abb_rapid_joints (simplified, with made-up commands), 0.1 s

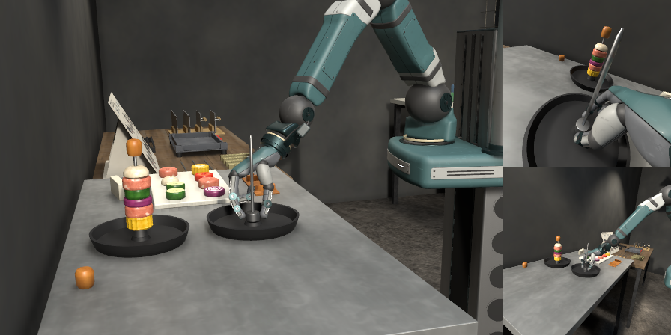R joints -36 31 112 -7 38, 527 374 879, -5 42 -91, 99 11 0, 17, tips 12 24 125, 18 68 125, 7 44 70. Torso joints 569. Base. Camera 536 1433 1200, -1 -98 -21, -100 2 -3
MoveAbsJ [-35.6,31.0,112.3,-7.1,37.9], v10, fine, tool0;
g_MoveTo 16.9;
Set_thumb [12.2,24.1,124.7];
Set_index [18.1,67.8,124.9];
Set_middle [6.8,44.3,70.2];
Set_torso [569.0];
Set_base [0.0,0.0,0.0];

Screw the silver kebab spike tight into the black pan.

g_MoveTo 7.8;
Set_thumb [-1.1,31.3,124.7];
Set_index [30.9,60.6,124.9];
Set_middle [6.8,44.2,70.2];
